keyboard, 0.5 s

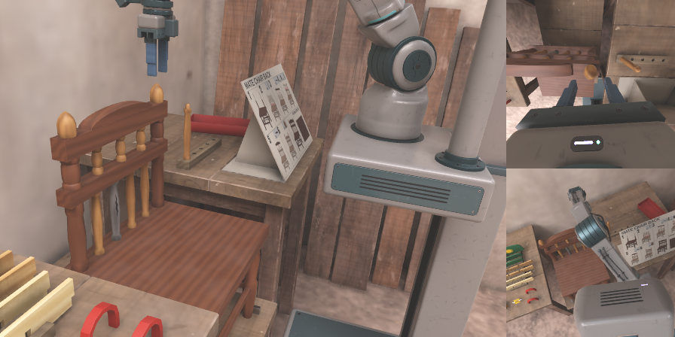R -213 173 1008, -1 100 0, 19 0 98, 52. Base. Camera 1255, 3 38 93, 100 -8 0

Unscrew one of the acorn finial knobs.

> a3 f60 w1 q2 x26
